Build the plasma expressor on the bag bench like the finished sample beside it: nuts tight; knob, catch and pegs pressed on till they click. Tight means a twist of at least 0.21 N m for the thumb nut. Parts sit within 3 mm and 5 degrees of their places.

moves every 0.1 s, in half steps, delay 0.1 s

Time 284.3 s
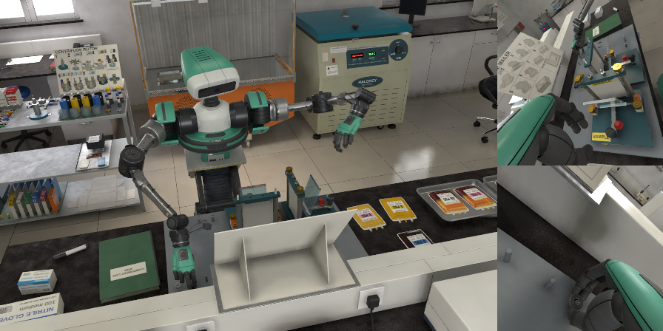C532 R436792524501600500522500402019t515529624i523564625m507563625r490540563l479539557e376716607 L584720634500600500574500568024t515473624i523434626m507433625r490460566l478461559e575707715

R517444515m500498500l500501498
R532432530e493462501
R556426549r499501499e500456500
R572424565e507456499
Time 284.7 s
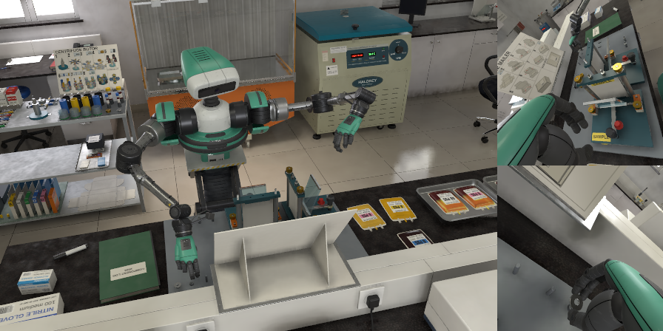C532 R440781527501600499522499402019t515529624i524564625m507563626r490540561l479540555e374711607 L584720634500600500574500568024t515473624i523434626m507433625r490460566l478461559e575707715

R585430576t500507498m500496498r500501499l500500499e518462496
R588432577r500501499e528464494
R591436581502500501500t500508498i499497499r500501498l500500498e537464494
R591434581i499496499e543464495
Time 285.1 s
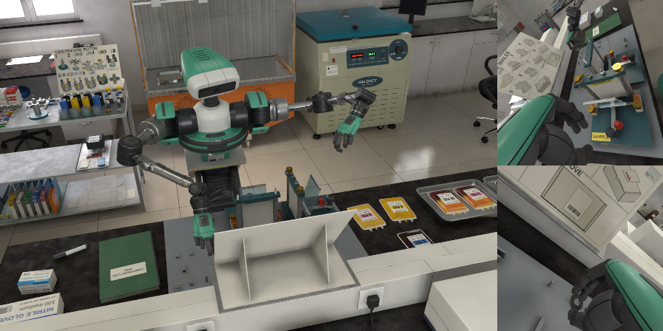C532 R457767542501600499522499402019t515530624i524564625m507563625r490542559l478540554e376703607 L584720634500600500574500568024t515473624i523434626m507433625r490460566l478461559e575707715

R593436582e552466495
R593438582l501501499e557464498
R593438582t501506499i500497500
R591438581t501507498
